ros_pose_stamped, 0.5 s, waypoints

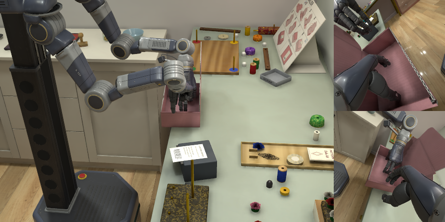R 499 -149 115, -10 3 -99, 17 98 1, 37, tips 15 21 125, 24 72 126, 6 73 125, -10 40 66, -22 39 60. L 505 27 15, 0 -1 -100, -12 99 -1, 89, tips 15 6 124, 24 -97 125, 7 -99 124, -10 -41 63, -21 -40 57. Base. Camera 702 -1519 978, -14 83 -54, 99 14 -4
right_pose: {position: {x: 0.4988, y: -0.1492, z: 0.1150}, orientation: {x: -0.086, y: -0.995, z: -0.011, w: 0.050}}
right_gripper: {position: 0.0369}
right_thumb: {thumb_x: 0.0150, thumb_y: 0.0208, thumb_z: 0.1247}
right_index: {index_x: 0.0238, index_y: 0.0722, index_z: 0.1258}
right_middle: {middle_x: 0.0063, middle_y: 0.0731, middle_z: 0.1252}
right_ring: {ring_x: -0.0098, ring_y: 0.0403, ring_z: 0.0662}
right_little: {little_x: -0.0216, little_y: 0.0386, little_z: 0.0596}
left_pose: {position: {x: 0.5054, y: 0.0272, z: 0.0155}, orientation: {x: -0.062, y: 0.998, z: -0.006, w: 0.001}}
left_gripper: {position: 0.0894}
left_thumb: {thumb_x: 0.0151, thumb_y: 0.0064, thumb_z: 0.1242}
left_index: {index_x: 0.0238, index_y: -0.0973, index_z: 0.1252}
left_middle: {middle_x: 0.0070, middle_y: -0.0986, middle_z: 0.1239}
left_ring: {ring_x: -0.0095, ring_y: -0.0406, ring_z: 0.0630}
left_little: {little_x: -0.0211, little_y: -0.0396, little_z: 0.0566}
base: {forward: 0.0000, left: 0.0000, turn_left: 0.000}

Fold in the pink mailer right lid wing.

right_pose: {position: {x: 0.5056, y: -0.1914, z: 0.1299}, orientation: {x: -0.230, y: -0.958, z: -0.039, w: 0.164}}
right_gripper: {position: 0.0370}
right_thumb: {thumb_x: 0.0152, thumb_y: 0.0207, thumb_z: 0.1247}
right_index: {index_x: 0.0237, index_y: 0.0723, index_z: 0.1257}
right_middle: {middle_x: 0.0063, middle_y: 0.0732, middle_z: 0.1252}
right_ring: {ring_x: -0.0098, ring_y: 0.0406, ring_z: 0.0656}
right_little: {little_x: -0.0214, little_y: 0.0386, little_z: 0.0596}
left_pose: {position: {x: 0.5031, y: 0.0290, z: 0.0049}, orientation: {x: -0.062, y: 0.998, z: 0.001, w: -0.005}}
left_gripper: {position: 0.0873}
left_thumb: {thumb_x: 0.0151, thumb_y: 0.0043, thumb_z: 0.1245}
left_index: {index_x: 0.0240, index_y: -0.0977, index_z: 0.1259}
left_middle: {middle_x: 0.0059, middle_y: -0.0977, middle_z: 0.1252}
left_ring: {ring_x: -0.0095, ring_y: -0.0406, ring_z: 0.0637}
left_little: {little_x: -0.0212, little_y: -0.0396, little_z: 0.0573}
base: {forward: 0.0001, left: 0.0001, turn_left: 0.000}
